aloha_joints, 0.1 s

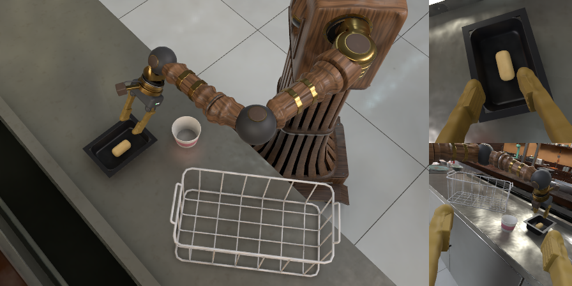R joints 141 57 29 129 41 -39 54, 360 -88 288, 2 100 -7, 100 -3 -8, 100. L joints 94 46 82 92 56 85 93, 602 347 117, 42 41 -81, 70 -72 0, 39. Torso joints 421. Camera 408 997 1291, -3 -45 -89, -100 -2 4
[1.635, 0.807, 1.435, 1.600, 0.974, 1.483, 1.618, 0.39, 2.453, 0.998, 0.509, 2.258, 0.724, -0.680, 0.944, 1.00, 0.421]

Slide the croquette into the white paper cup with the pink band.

[1.622, 0.798, 1.446, 1.583, 0.976, 1.478, 1.614, 0.39, 2.458, 0.999, 0.507, 2.259, 0.722, -0.682, 0.948, 1.00, 0.420]
